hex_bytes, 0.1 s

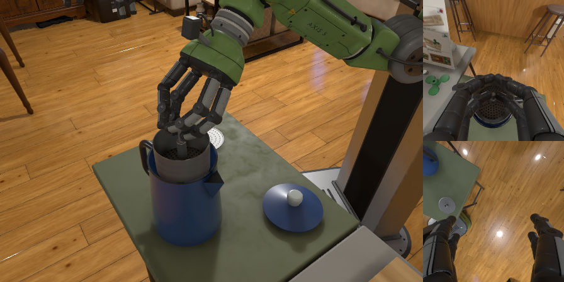R -248 259 745, -5 100 -8, -90 -1 43, 126, tips 18 -74 147, 18 74 147, -18 74 147, -18 -74 147. L -55 311 384, -51 67 -54, -74 -1 68, 0, tips 18 8 146, 18 -5 146, -18 -10 147, -18 10 147. Camera 545, 0 66 75, 100 1 0

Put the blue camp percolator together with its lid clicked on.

8008008008008008000008008008008008008008008008008008008007AA7FF849800800800FFF800800800800800800800800800800800800
